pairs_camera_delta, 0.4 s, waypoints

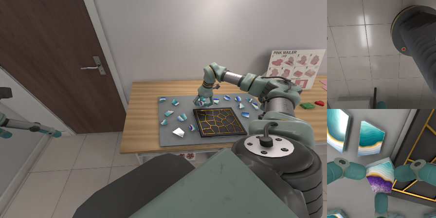R 254 -35 774, 0 66 75, -12 74 -66, 38, tips 0 -29 133, 22 13 132, -22 13 132. L -380 103 303, 0 67 75, 86 -38 34, 142, tips 0 82 147, 71 -41 147, -71 -41 147. Base. Head -31 48. Camera 611, 0 -67 -75

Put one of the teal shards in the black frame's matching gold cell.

R: position x=+42 y=+36 z=-33 rotation rx=-0.2 ry=-38.8 rz=-43.6 grip=-15 thumb thumb_x=+0 thumb_y=+7 thumb_z=-4 index index_x=-8 index_y=-5 index_z=-4 middle middle_x=+8 middle_y=-5 middle_z=-4 | L: position x=+0 y=+0 z=+0 | base forward=+0 left=+0 turn_left=+0.0 | head pan=+0.1 tilt=+0.0
